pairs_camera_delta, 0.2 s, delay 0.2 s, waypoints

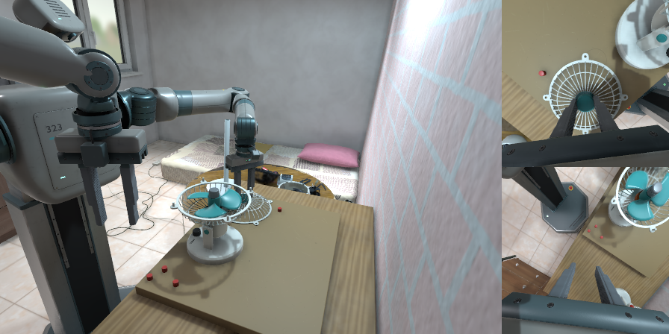R -251 94 537, -3 91 41, 100 0 7, 48. L -25 106 1052, -3 91 41, -85 20 -49, 40. Base. Camera 611, 3 -91 -41

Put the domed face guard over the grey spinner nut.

R: position x=+0 y=+1 z=-1 rotation rx=+0.3 ry=-0.1 rz=+0.2 | L: position x=+1 y=-10 z=-4 rotation rx=-0.1 ry=+0.1 rz=-0.1 grip=-39 | base forward=-1 left=+0 turn_left=+0.0
